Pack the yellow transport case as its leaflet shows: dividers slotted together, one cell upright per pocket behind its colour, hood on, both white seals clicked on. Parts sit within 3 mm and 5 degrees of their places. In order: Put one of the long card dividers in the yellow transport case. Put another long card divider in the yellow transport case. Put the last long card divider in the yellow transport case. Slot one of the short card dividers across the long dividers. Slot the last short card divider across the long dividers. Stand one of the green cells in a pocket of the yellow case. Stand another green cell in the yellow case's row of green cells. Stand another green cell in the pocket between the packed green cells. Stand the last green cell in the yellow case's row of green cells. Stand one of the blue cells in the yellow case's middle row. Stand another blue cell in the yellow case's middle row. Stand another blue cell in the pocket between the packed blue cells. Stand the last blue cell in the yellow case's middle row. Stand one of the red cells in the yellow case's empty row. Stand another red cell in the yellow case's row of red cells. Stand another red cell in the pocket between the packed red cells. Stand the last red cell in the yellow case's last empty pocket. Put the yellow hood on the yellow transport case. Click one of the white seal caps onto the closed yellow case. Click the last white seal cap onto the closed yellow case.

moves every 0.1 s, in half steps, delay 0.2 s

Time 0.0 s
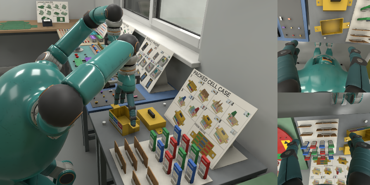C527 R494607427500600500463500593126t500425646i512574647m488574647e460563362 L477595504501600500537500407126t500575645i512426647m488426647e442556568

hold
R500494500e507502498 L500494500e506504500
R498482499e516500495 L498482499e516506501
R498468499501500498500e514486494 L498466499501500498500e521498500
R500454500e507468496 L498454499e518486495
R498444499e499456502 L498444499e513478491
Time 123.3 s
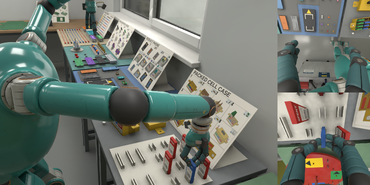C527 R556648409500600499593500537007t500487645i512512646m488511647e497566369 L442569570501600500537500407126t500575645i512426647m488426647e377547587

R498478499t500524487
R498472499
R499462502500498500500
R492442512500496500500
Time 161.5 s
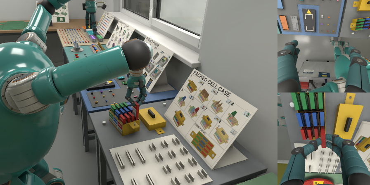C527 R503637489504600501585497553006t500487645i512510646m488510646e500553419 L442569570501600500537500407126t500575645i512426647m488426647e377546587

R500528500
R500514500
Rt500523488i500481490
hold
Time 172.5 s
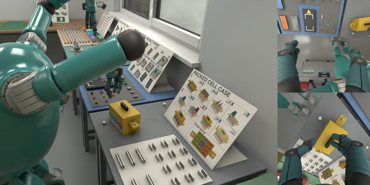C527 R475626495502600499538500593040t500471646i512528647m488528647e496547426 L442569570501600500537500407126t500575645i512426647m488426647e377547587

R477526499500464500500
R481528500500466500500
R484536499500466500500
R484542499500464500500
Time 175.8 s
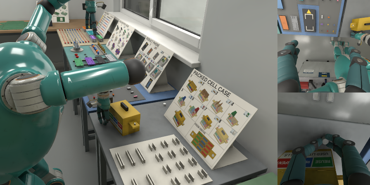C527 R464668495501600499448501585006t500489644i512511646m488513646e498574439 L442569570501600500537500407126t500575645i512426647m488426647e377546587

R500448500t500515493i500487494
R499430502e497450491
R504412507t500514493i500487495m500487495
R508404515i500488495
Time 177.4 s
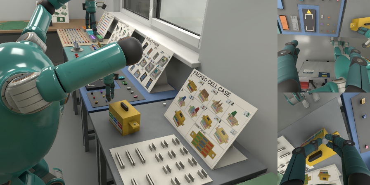C527 R471638505502600501506499600006t500488645i512511646m488513646e494555438 L442569570501600500537500407126t500575645i512426647m488426647e377547587

R514502523502538501500e491498516
R514504521502538501500e491498514
R511506518502538499500e491498514
R510506516502536499500
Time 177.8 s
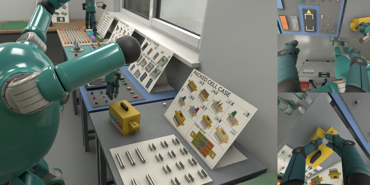C527 R474639511503600501537498593006t500488645i512511646m488513646e492555442 L442569570501600500537500407126t500575645i512426647m488426647e377547587

R508508515502536499500
R509510513500538500500
R507510511500538500500
R506512508502536499500
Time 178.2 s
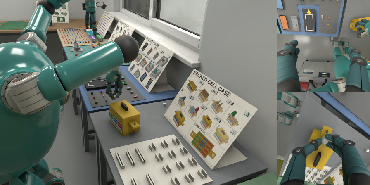C527 R476641514504600501562497578006t500488645i512511646m488513646e491556445 L442569570501600500537500407126t500575645i512426647m488426647e377547587

R503512505502536499500
R501512502502534499500e493496508
R501510502502526501500
R500506500500516500500
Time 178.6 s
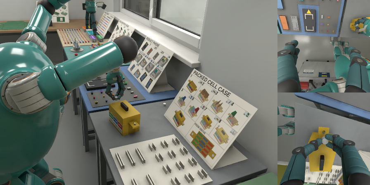C527 R477643515505600502579495561006t500488645i512511646m488513646e490557446 L442569570501600500537500407126t500575645i512426647m488426647e377547587

R500504500500508500500
hold
hold
R492506506499500502500
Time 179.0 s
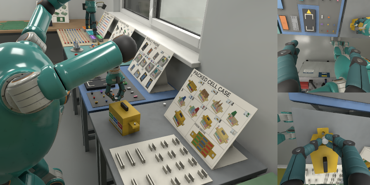C527 R477644515505600502585495552006t500488645i512511646m488513646e490556447 L442569570501600500537500407126t500575645i512426647m488426647e377547587

R486514510499500504500
R489518507
R495518503
R499516502
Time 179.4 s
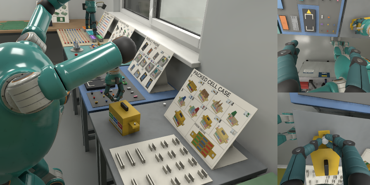C527 R475646517503600501585497552006t500488645i512511646m488513646e489558449 L442569570501600500537500407126t500575645i512426647m488426647e377547587

R500514500
R500508500
hold
hold
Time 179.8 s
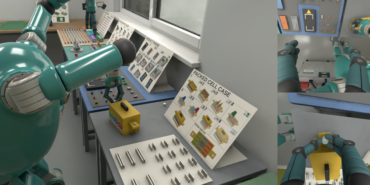C527 R475649517503600501585497552006t500488645i512511646m488513646e489560450 L442569570501600500537500407126t500575645i512426647m488426647e377547587

R500502500
R500506500
R500508500
R500510500
R500510500
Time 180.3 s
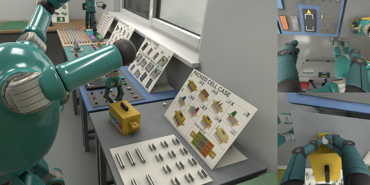C527 R475650517503600501585497552006t500488645i512511646m488513646e489561450 L442569570501600500537500407126t500575645i512426647m488426647e377547587

R500512500
R500514500
Rt500515493i500489496m500487495
R500512500t500516493m500486494
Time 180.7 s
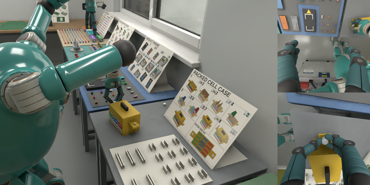C527 R475651517504600501585496552006t500488645i512511646m488512646e489562450 L441569569501600500537500407126t500575645i512426647m488426647e377546587

R500510500t500517492i500488496
R500506500
R500500500
R500496500
R500496500
R500494500t500514494i500490496m500488495
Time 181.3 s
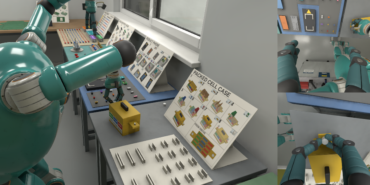C527 R475651517503600501585496552006t500488645i512511646m488512646e489561450 L442569570501600500537500407126t500575645i512426647m488426647e377547587

R500494500t500513494i500491496
R500494500t500514494i500490496
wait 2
R500496500t500507497i500495498m500494498
R500498500t500500499i500499500m500499500
Rt500499500i500501500m500501500
Rt500498500i500503500m500503500
R500494500t500497499i500504499m500504499
R500488500t500492500i500510500m500508500e496486501
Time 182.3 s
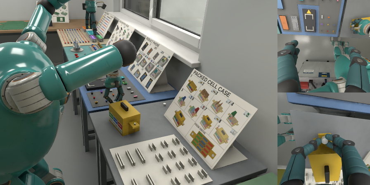C527 R475650517503600501585497552010t500486645i512512647m488514647e489561450 L442569570501600500537500407126t500575645i512426647m488426647e377546587

R498484499t500486500i500515500m500514500
R498480499i500512500m500510501
R500472500
R502462499m500502500
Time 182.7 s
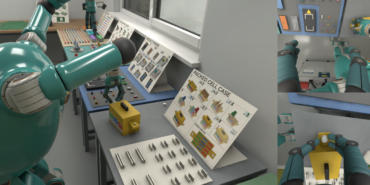C527 R475647517503600501585496552031t500476645i512524647m488524646e489558449 L442569570501600500537500407126t500575645i512426647m488426647e377547587

R506442494
R514424488
R532426472e510458455
R549440456e518466443
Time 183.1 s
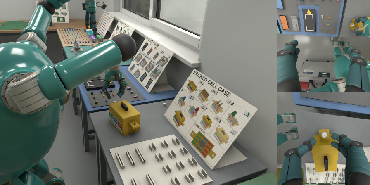C527 R476639516503600501585496552039t500471645i512528647m488527647e489554447 L442569570501600500537500407126t500575645i512426647m488426647e377547587

R562468448e524486441
R562490448e526500443
R548508460e519504458
R530514476e512506474
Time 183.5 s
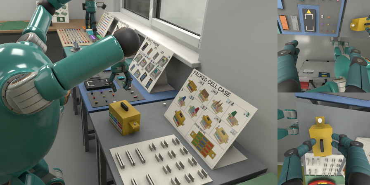C527 R485626508504600501585496552040t500471645i512528647m488528647e493548436 L442569570501600500537500407126t500575645i512426647m488426647e377547587

R514512488e507508490
Re501500498
hold
hold
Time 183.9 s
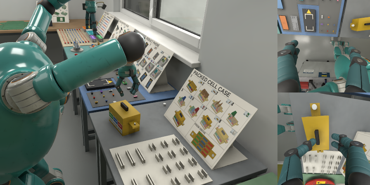C527 R493628502503600501585497552040t500471645i512528647m488528647e496549429 L442569570501600500537500407126t500575645i512426647m488426647e377546587

B500500501
B501502508
B504504520
B506507534
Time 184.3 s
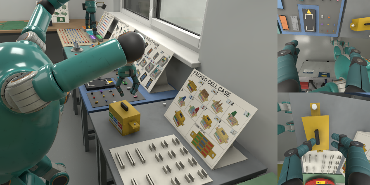C527 R493628502503600501585497552040t500471645i512528647m488528647e496549429 L442569570501600500537500407126t500575645i512426647m488426647e377546587

B508509548
B509511558
B511513566
B511514570
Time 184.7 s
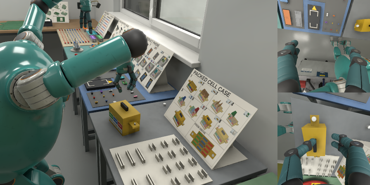C527 R489628515503600501580497560040t500471645i512528647m488528647e498549443 L431569578501600500546500411126t500575645i512426647m488426647e365546588

B512514572
B511514571
B510513565
B509511558
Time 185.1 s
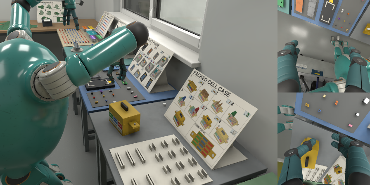C527 R475628542503600502566497575040t500471645i512528647m488528647e500549474 L406569592501600501564500423126t500575645i512426647m488426647e339546588

B508509547
B506507535
B503504520
hold
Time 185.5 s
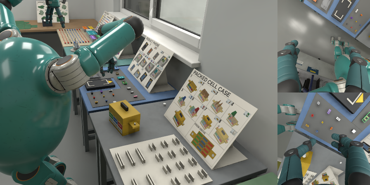C527 R458628564503600502550497587040t500471645i512528647m488528647e495549504 L381569599501600501577500437126t500575645i512426647m488426647e314546583

hold
hold
hold
R499500502
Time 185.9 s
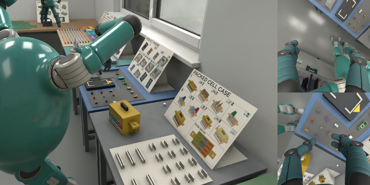C527 R456628566503600503548497588040t500471645i512528647m488528647e495549505 L378569599501600501579500438126t500575645i512426647m488426647e313546582

hold
hold
R516500496500502500500
R538500493
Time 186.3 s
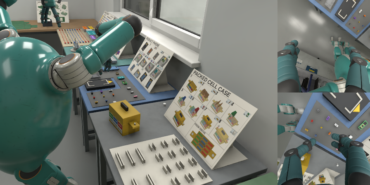C527 R456628566502600503548497588040t500471645i512528647m488528647e495549505 L378569600501600501579500438126t500575645i512426647m488426647e313546582

R562502488500504500500
R582502483500508500500
R596502479500510500500e544502453
R601504479500510500500e541506454
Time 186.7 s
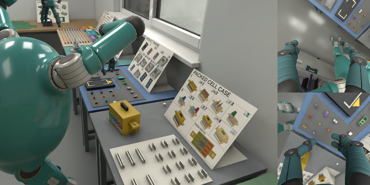C527 R464628565502600503550497587040t500471645i512528647m488528647e499550501 L378569600501600501579500438126t500575645i512426647m488426647e313546582

R603506479500510500500e540508452
R601510479498510501500e534510456
R602508481500510500500
R603512479500510500500
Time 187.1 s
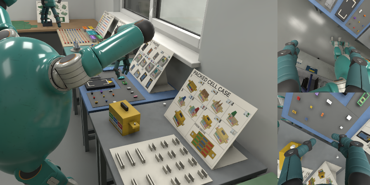C527 R488629559502600502557497582040t500471645i512528647m488528647e510552489 L378569600501600501579500438126t500575645i512426647m488426647e313546582

R601514479500512500500
R598518480498514499500
R598524480498514499500e517522480
R598528482500514500500e514520483
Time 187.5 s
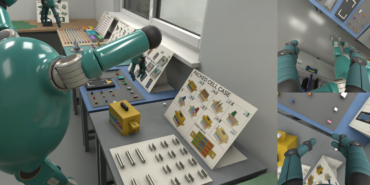C527 R510632555502600502564498577040t500471645i512528647m488528647e516556481 L378569600501600501579500438126t500575645i512426647m488426647e313546582

R596534481500516500500
R594542481500516500500
R585550482500518500500
R577562486500522500500
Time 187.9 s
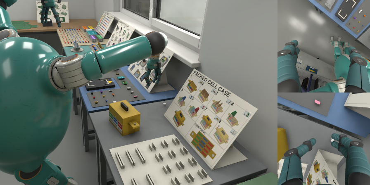C527 R531639550501600500572499569040t500471645i512528647m488528647e519563478 L378569600501600501579500438126t500575645i512426647m488426647e313546582

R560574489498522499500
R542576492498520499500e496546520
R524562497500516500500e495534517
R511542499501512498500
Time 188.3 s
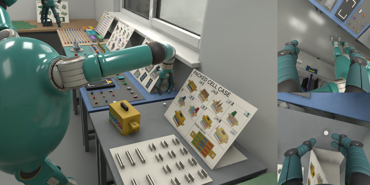C527 R546651547501600499581500559040t500471645i512528647m488528647e520571480 L378569600501600501579500438126t500575645i512426647m488426647e313546582

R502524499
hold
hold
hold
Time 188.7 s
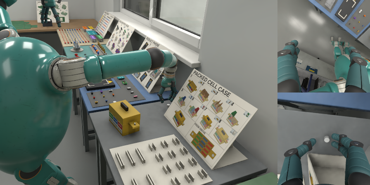C527 R549661546501600499586500551040t500471645i512528647m488528647e519577483 L378569600501600501579500438126t500575645i512426647m488426647e313546582

R511492493
R525486487
R544490478
R555500471
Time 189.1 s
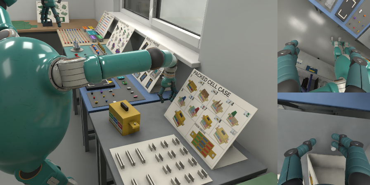C527 R550661546501600499586499551040t500471645i512528647m488528647e519577483 L378569600501600501579500438126t500575645i512426647m488426647e313546582

R547508475
R531512487
R514510494500500500500
hold
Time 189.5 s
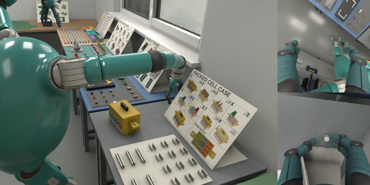C527 R561661540501600499586500551040t500471645i512528647m488528647e520581482 L378569600501600501579500438126t500575645i512426647m488426647e313546582

hold
R502516499t500504500i500496500m500496500
R505530497t500512500i500488500m500488500
R502534499i500488500
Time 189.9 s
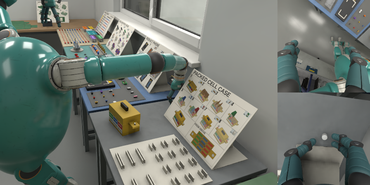C527 R562661540501600499586500551040t500471645i512528647m488528647e520582482 L378569600501600501579500438126t500575645i512426647m488426647e313546582

R502526501t500512500i500488500m500488500
R500516500t500503499i500497499m500497499
Rt500513495i500490496m500490496
Rt500502500i500498500m500498500
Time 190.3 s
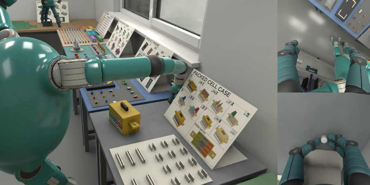C527 R562668540501600499586500551014t500484645i512515647m488515647e519586484 L378569600501600501579500438126t500575645i512426647m488426647e313546582

Rt500511496i500491497m500491497
Rt500520490i500483493m500483493
Rt500527484i500477489m500478489
Rt500525485i500479490m500480490
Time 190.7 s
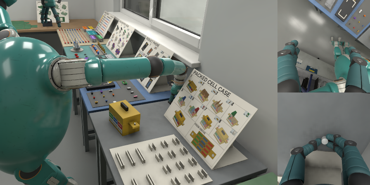C527 R562668540501600499586500551008t500487644i512513646m488512646e519586483 L378569600501600501579500438126t500575645i512426647m488426647e313546582

Rt500524486
Rm500481491
R500498500
R500486500
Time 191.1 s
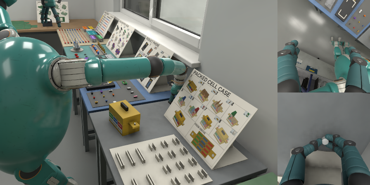C527 R562668540501600499586500551005t500489643i512512645m488511645e519586483 L378569600501600501579500438126t500575645i512426647m488426647e313546582

R496472499
R483456495e511452476
R464446487
R450432478
